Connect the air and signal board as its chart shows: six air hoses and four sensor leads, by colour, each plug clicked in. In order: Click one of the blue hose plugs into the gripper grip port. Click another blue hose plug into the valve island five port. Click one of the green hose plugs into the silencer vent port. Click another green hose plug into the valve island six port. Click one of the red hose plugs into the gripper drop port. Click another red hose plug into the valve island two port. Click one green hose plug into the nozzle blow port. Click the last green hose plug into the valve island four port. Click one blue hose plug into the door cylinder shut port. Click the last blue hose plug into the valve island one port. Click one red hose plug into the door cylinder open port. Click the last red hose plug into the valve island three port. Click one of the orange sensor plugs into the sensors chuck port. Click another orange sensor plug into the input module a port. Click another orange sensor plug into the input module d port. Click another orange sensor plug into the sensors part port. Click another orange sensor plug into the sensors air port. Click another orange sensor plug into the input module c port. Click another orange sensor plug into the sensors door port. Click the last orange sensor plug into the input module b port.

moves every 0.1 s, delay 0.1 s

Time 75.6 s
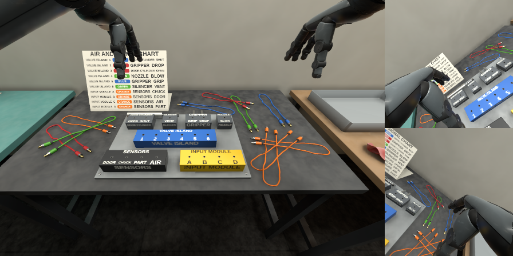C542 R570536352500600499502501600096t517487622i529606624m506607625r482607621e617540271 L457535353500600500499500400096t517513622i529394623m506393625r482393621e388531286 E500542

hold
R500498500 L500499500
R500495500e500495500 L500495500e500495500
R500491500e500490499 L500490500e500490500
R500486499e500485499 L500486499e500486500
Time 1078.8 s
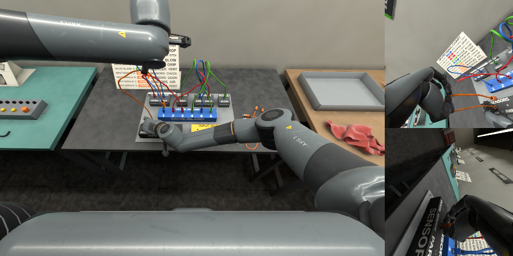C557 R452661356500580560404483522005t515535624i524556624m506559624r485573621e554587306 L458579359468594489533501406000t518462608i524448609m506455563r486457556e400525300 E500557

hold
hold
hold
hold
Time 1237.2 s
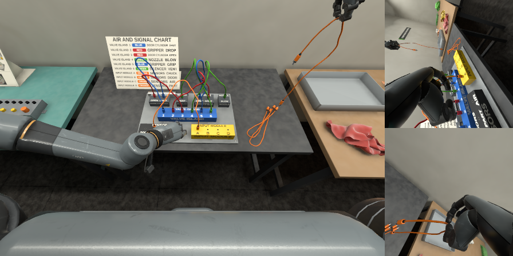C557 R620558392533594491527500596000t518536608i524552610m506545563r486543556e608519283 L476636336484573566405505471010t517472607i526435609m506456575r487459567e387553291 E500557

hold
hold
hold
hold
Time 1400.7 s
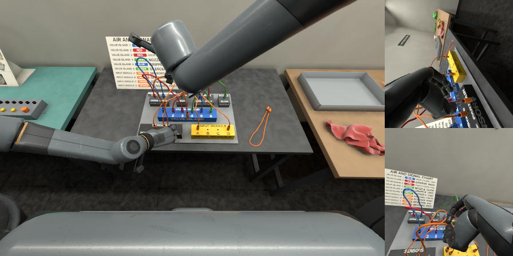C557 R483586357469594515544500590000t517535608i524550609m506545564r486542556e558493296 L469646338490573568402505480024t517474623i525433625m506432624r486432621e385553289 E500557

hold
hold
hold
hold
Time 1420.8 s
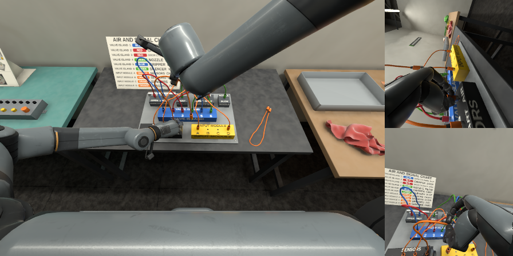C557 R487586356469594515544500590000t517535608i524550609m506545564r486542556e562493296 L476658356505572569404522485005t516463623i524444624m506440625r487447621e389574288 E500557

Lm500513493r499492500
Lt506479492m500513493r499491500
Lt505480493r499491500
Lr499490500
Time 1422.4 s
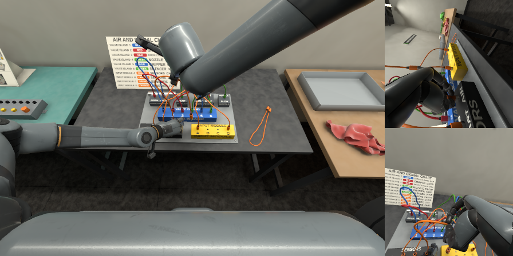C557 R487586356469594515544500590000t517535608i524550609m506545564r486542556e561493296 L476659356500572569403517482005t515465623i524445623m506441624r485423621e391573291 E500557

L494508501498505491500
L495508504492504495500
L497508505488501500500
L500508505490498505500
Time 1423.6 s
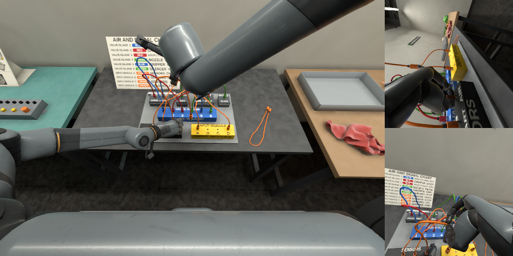C557 R487586356469594515544500590000t517535608i524550609m506545564r486542556e561493296 L475660357505574567404522484005t515464623i524444623m506440625r485423621e389576288 E500557

L499500501
L500500501
hold
L500500500500500500500
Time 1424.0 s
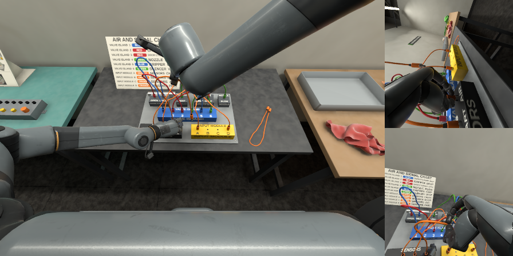C557 R487587356469594515544500590000t517535608i524550609m506545564r486542556e561493295 L475660356506574567404522484005t515464623i524444623m506440625r485423621e389574288 E500557

hold
hold
hold
hold
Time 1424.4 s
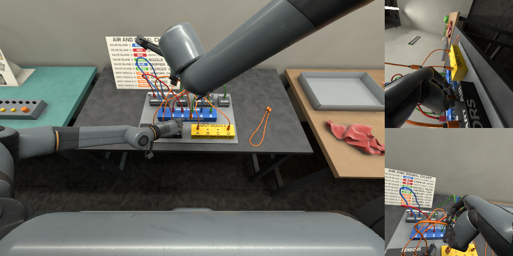C557 R487586356469594515544500590000t517535608i524550609m506545564r486542556e561493296 L475659356506574567404522484005t516464623i524444623m506440625r485423621e389574288 E500557

hold
hold
hold
hold
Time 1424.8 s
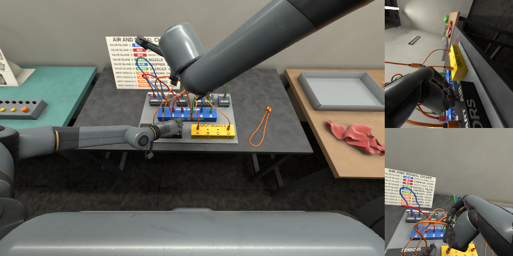C557 R487586356469594515544500590000t517535608i524550609m506545564r486542556e561493296 L475659356506574567404522484005t516464623i524444623m506440625r485423621e389574288 E500557

hold
hold
hold
hold
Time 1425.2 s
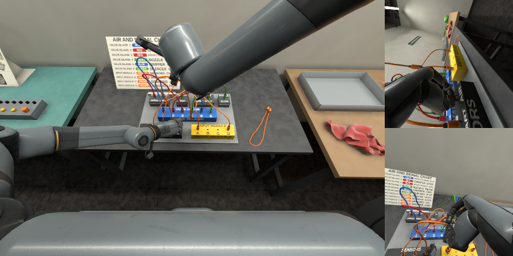C557 R487586356469594515544500590000t517535608i524550609m506545564r486542556e561493296 L475659356506574567404522484005t516464623i524444623m506440625r485423621e389574288 E500557

hold
hold
hold
hold
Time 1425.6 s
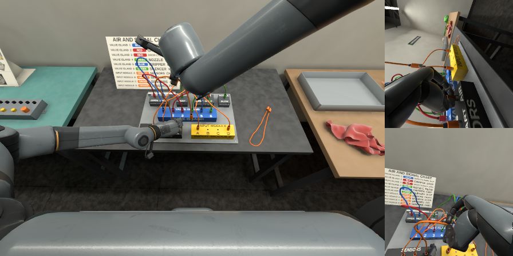C557 R487587356469594515544500590000t517535608i524550609m506545564r486542556e561493296 L475659356506574567404522484005t516464623i524444623m506440625r485423621e389574288 E500557

hold
hold
hold
hold
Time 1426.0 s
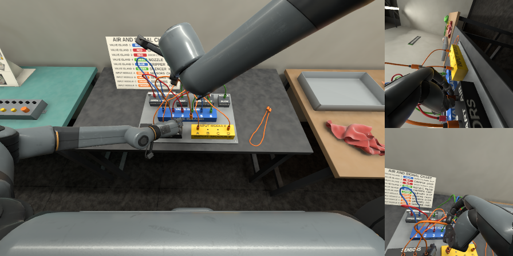C557 R487587356469594515544500590000t517535608i524550609m506545564r486542556e561493296 L475659356506574567404522484005t516464623i524444623m506440625r485423621e389574288 E500557

hold
hold
hold
hold
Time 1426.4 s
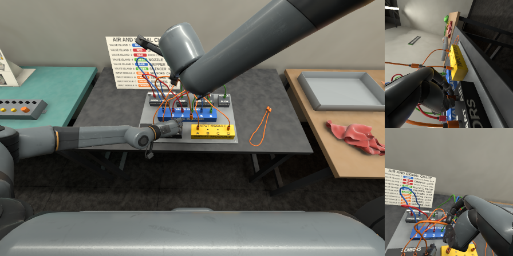C557 R487587356469594515544500590000t517535608i524550609m506545564r486542556e561493296 L475659356506574567404522484005t516464623i524444623m506440625r485423621e389574288 E500557

L500500501t505482494i499509497m500512494r500497500
L499499501t502492498i500504499m500506498r500499500
Lt500501500i500500499m500499500r500501500
R501500499 L499498500i500499500r500501500
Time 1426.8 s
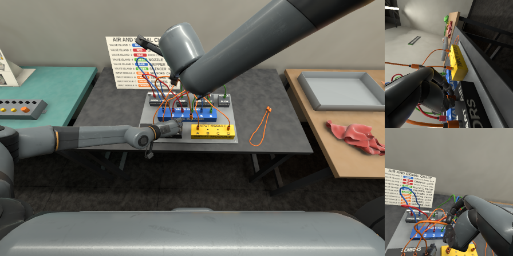C557 R487587356469594515544500590000t517535608i524550609m506545564r486542556e561493296 L475659356506575566404522484006t516464623i524444624m506440625r485421621e389574288 E500557

R508502495 L499497498t500502500i500498500m500498500r500499500
R516503491499500500500e520504499 L499494494t500502500i500498500m500499499r500497500
R519504490e527509501 L499491488t500504500i500497500m500497499r500495500
R521506490499499501500 L500488483t501507500i501493500m500494499r500495500
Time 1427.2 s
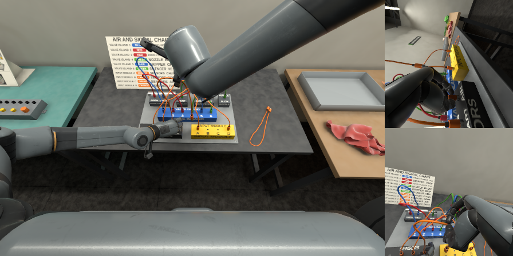C557 R490587354469594514544501590000t517535608i524550609m506545564r486542556e566494295 L475658355506574567404522484011t516466623i525441624m506437625r485421621e388573286 E500557

R526510488498499501500 L499487477r500497500
R530514486498499501500e538517497 L499486472i500495501m500497500r500501500
R531517486498499501500e544528499 L503487469r500503500
R530520489497499501500e539528498 L511489468500500501500m500501500r500504500
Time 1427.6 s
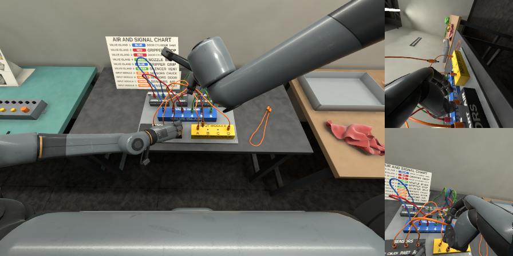C557 R501591348467594512542503591000t517535608i524550609m506545564r486542556e580499294 L474652346506574567404522484023t516473623i525434624m506432624r484417621e383570282 E500557

R525523493e531528499 L522493473501499502500i500499500r500504500
R520524495498500501500e523527500 L531496479501499503500r500504500e513508517
R514525497e518525502 L538499484500499503500r500505500e522513525
R510524499499500500500e513525504 L541501489500498504500r500505500e528517528
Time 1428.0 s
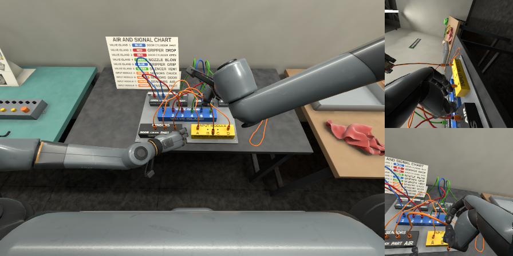C557 R512601344466594508542507591000t517535608i524550609m506545564r486542556e594511294 L482649334503574567403519483024t517473623i525433625m506433624r485422621e384570284 E500557

R508523502e507520505 L542501491500498504500r500505500e532519527
R505519504e502513505 L541500493500498504500r500505500e534518524
R502515505500499501500 L540500494501498504500r500505500e537517522
R500513507e501513505 L540500494501499504500r500504500
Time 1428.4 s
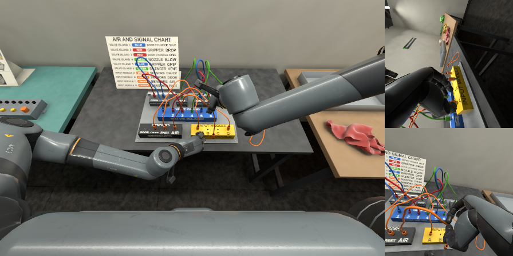C557 R515610345466594508541508591000t517535608i524550609m506545564r486542556e597520295 L500650329496574567403513480024t517473623i525433625m506433624r485428621e398578295 E500557

R500509509500500500500e501516505 L541500494500499504500r500503500
R501506512 L539500494500498504500r500502500
R501504513 L533499495500498503500
R500502512 L524499497500499502500
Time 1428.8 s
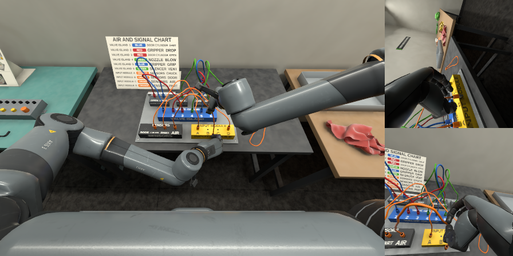C557 R515615349466594507541508591000t517535608i524550609m506545564r486542556e597525297 L517650327490574567403507478024t517473623i525433625m506433624r486432621e416585302 E500557

R499500511 L513498505
R499500509 L504497513
R499500507 L500497517500500500500
R500500505 L499497517e500492505
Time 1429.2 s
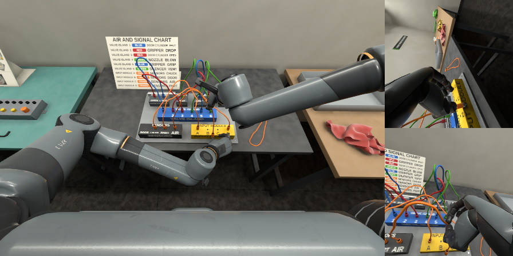C557 R516616354465594507541508591000t517535608i524550609m506545564r486542556e596526299 L524650329488573567403505477024t517473623i525433625m506433624r486432621e423587304 E500557

L500497514e500492505
L500497510
R500499500 L500498505
hold
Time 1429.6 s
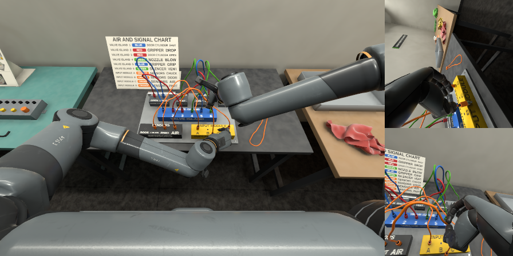C557 R516616355465594507541508591000t517535608i524550609m506545564r486542556e596526299 L524648335487573567403505477024t517473623i525433625m506433624r486432621e423584306 E500557

hold
hold
hold
hold
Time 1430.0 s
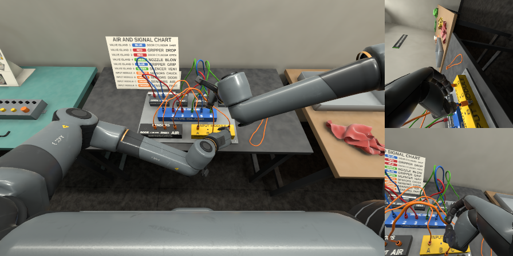C557 R516616355465594507541508591000t517535608i524550609m506545564r486542556e596526299 L524648336488573567403505477024t517473623i525433625m506433624r486432621e423584306 E500557

R500500499
hold
hold
hold
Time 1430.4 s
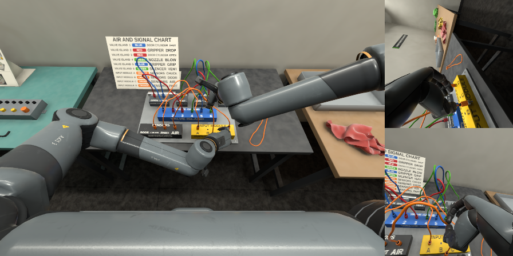C557 R516616355465594507541508591000t517535608i524550609m506545564r486542556e596526299 L524648336488573567403505477024t517473623i525433625m506433624r486432621e423584306 E500557

L498506505497500499500
L497512511493500498500
L496514514491500498500
L497513513492500498500
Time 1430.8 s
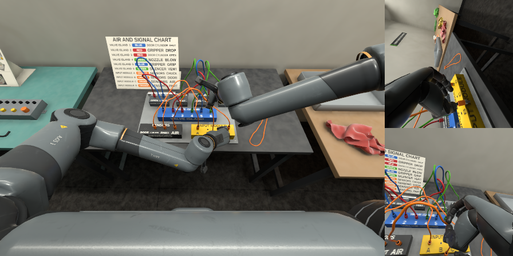C557 R516616355465594507541508591000t517535608i524550609m506545564r486542556e596526299 L523652338489578562403505476024t517473623i525433625m506433624r486432621e422584306 E500557

L497511511494500499500
L498508507495500499500
L499504504497500499500
hold
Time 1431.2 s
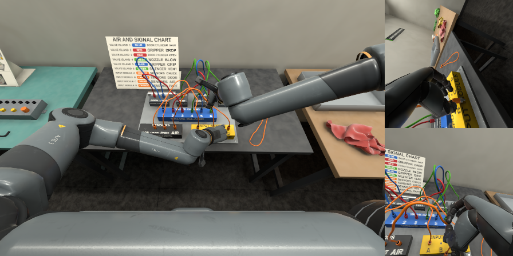C557 R516616355465594507541508591000t517535608i524550609m506545564r486542556e596526299 L522656342490583554403504476024t517473623i525433625m506433624r486432621e421583306 E500557

hold
hold
L500504503501500502500
L500509506501500504500
L500511507501501505500
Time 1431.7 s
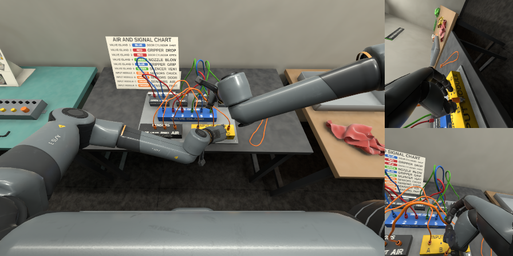C557 R516616355465594507541508591000t517535608i524550609m506545564r486542556e596526299 L522657343489583555403503476024t517473623i525433625m506433624r486432621e422583306 E500557

L500510508502501505500
L499508507502500504500
L500506504501500503500
hold
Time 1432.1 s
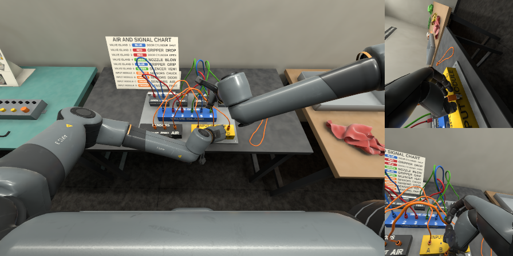C557 R516616355465594507541508591000t517535608i524550609m506545564r486542556e596526299 L522662346484581557403497476024t517473623i525433625m506433624r486432621e426584307 E500557

hold
L499501501
hold
Lt500498500i500502500m500502500r500503500
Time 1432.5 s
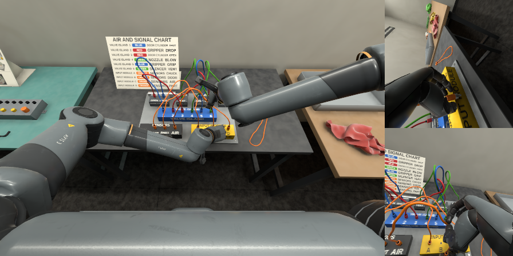C557 R516616355465594507541508591000t517535608i524550609m506545564r486542556e596526299 L522662347483581557403496477024t517473623i525433624m506433624r486432621e426584307 E500557

Lt500496500i500504500m500505500r500505500
Lt500496500
R500500500 Lt500496500i500504500m500505500r500505500
Lt500496500i500504500m500505500r500505500
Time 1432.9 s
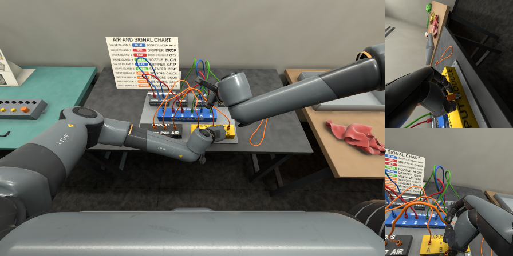C557 R516616355465594507541508591000t517535608i524550609m506545564r486542556e596526299 L522662347483581557403496477017t517470623i525436624m506437624r486436621e426584307 E500557

Lt500496500i500504500m500505500r500505500
Lt500496500i500504500m500505500r500505500
Lt500501500i500499500m500505500r500505500
Li500499500m500503500r500505500
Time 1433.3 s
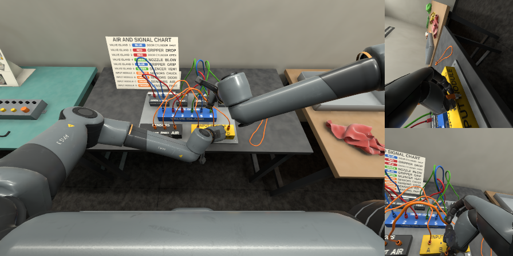C557 R516616355465594507541508591000t517535608i524550609m506545564r486542556e596526299 L522662347483581557403496476009t517467624i525440625m506442625r486442621e426584307 E500557

Lt502485495i499507497m500503498
Lt503471488i499515494m500505496
Lt505462481i498521491m500509495
Lt505466483i498521491m500510495
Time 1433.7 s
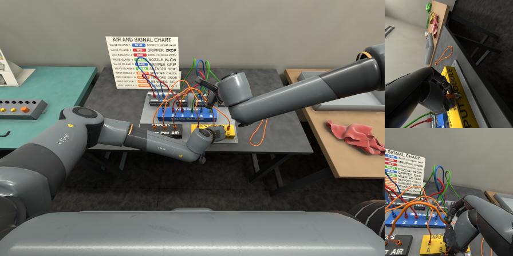C557 R516616355465594507541508591000t517535608i524550609m506545564r486542556e596526299 L522662347483581557403496476005t516464623i525440624m506444624r487447621e426584307 E500557

Li498522491
Lt508471486i498523490
hold
Li498524489
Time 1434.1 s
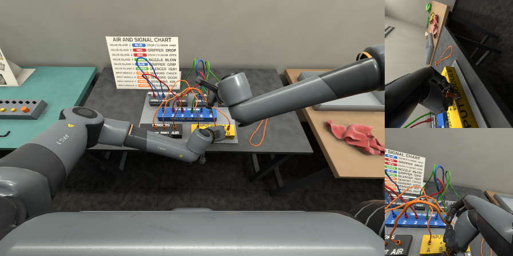C557 R516616355465594507541508591000t517535608i524550609m506545564r486542556e596526299 L522662347483581557403496476002t514460621i525439625m506444624r487447621e426584307 E500557

hold
hold
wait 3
Lt504485494i499513495m500505497
Lt499500500i500501500m500501500
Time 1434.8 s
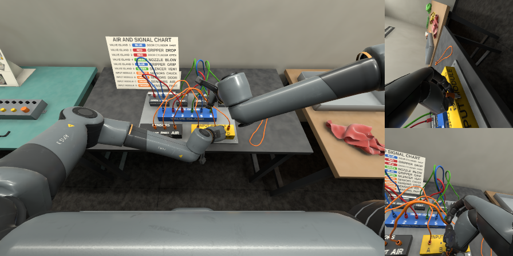C557 R516616355465594507541508591000t517535608i524550609m506545564r486542556e596526299 L522662347483581557403496476002t515461622i525439625m506444624r487447621e426584307 E500557

Lt500501500i500499500m500499500r500499500
Lt500501500i500498500m500498500r500498500
Lt500501500i500497500m500497500r500497500
Lt500502500i500497500m500497500r500496500
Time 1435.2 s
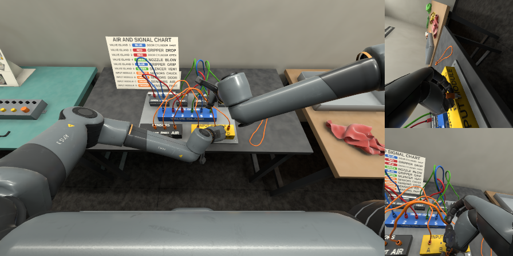C557 R516616355465594507541508591000t517535608i524550609m506545564r486542556e596526299 L522662347483581557403496476007t514464622i525438625m506442624r487446621e426584307 E500557

Lt501507500i501493500m500492500r499491500
Lt502509501i501492500r499491500
Lt502507501i501492500r499492500
Lt501503501i501493501
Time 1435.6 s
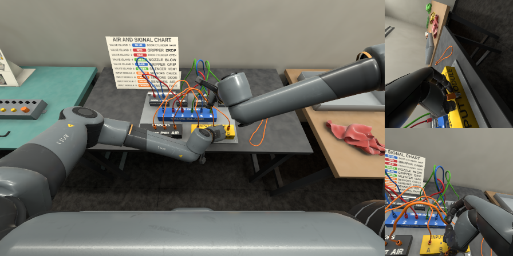C557 R516616355465594507541508591000t517535608i524550609m506545564r486542556e596526299 L522662347483581557403496476020t516471623i525434624m506435624r486437621e426584307 E500557

hold
hold
L500500500t501500500e501498502
L501499499e501497502
L501499498i500497501e501498501
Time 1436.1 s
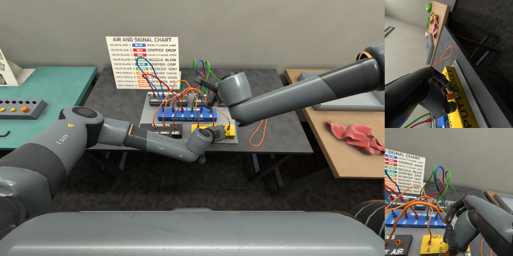C557 R516616355465594507541508591000t517535608i524550609m506545564r486542556e596526299 L522662347483581557403496476024t516473623i526430624m506434624r486434621e426583307 E500557

hold
Li500503500
Li500504500
Li500505499
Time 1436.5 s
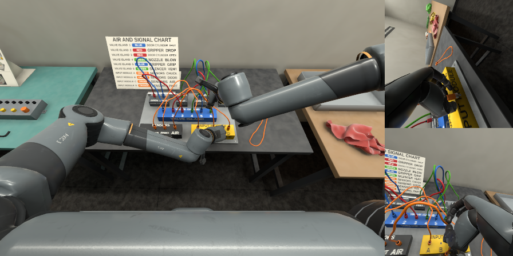C557 R516616355465594507541508591000t517535608i524550609m506545564r486542556e596526299 L522662346483581557403496476025t517472623i526428625m506434624r486434621e427583307 E500557

Lt500496500i499506499m500505500r500505500
Li499506500
Lm500505500r500505500
Lt500497500i500504500m500505500r500505500
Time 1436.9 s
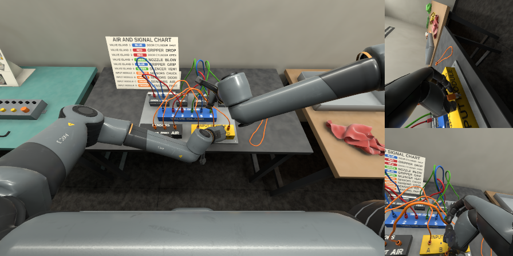C557 R516616355465594507541508591000t517535608i524550609m506545564r486542556e596526299 L522662346483581557403496476017t517470623i525435624m506437625r486437621e427583307 E500557

Lt500497500i499506500m500505500r500505500
Lt500497500m500505500r500505500
Lt500499500i500505500m500505500r500505500
Lt500493498i500504498m500502499
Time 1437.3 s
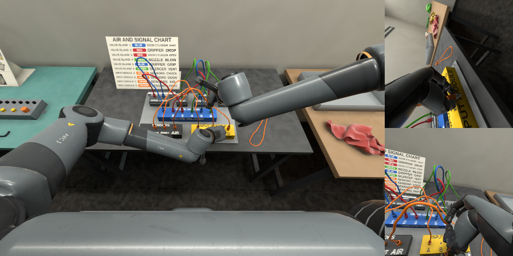C557 R516616355465594507541508591000t517535608i524550609m506545564r486542556e596526299 L522662346483581557403496476010t517468624i525440625m506442625r487443621e427583307 E500557

Lt502479492i499511495m500505497
Lt504466484i499517492m500508495
Lt505465482i498519491m500510494
Lt506467484i498520491m500512494r500501500
